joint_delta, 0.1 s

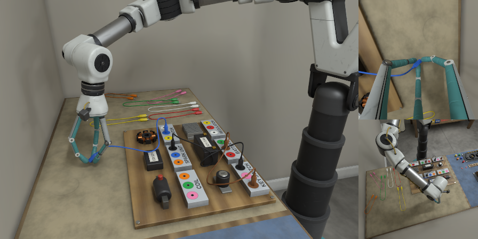R joints 78 46 -99 66 -94 63 -98, 651 -316 17, 15 0 -99, 49 -87 8, 13, tips 0 -11 199, 14 8 200, -9 5 199. Torso joints 466. Base. Camera 785 384 474, -48 -76 -44, -85 53 0

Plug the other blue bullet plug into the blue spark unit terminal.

R518507488515507507506502t500501501i503502500m500501500 B500500500
